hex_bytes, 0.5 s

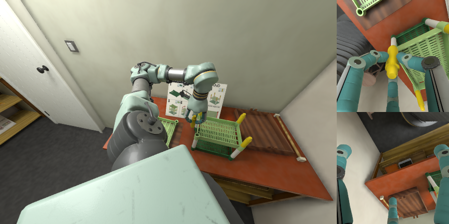R 428 377 -56, 0 100 0, -38 0 92, 142, tips 0 -82 147, 71 41 147, -71 41 147. L 127 432 367, 0 100 0, 25 0 97, 16, tips 0 15 145, 14 -8 146, -14 -8 145. Base. Head 67 46. Camera 699, 0 72 70, 100 0 0

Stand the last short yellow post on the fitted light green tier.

8057FB7FE8008008000008008008008008008008008008007407A68AE800800800FDE80080D80D80D7FA80D7F37FA80D800800800800800
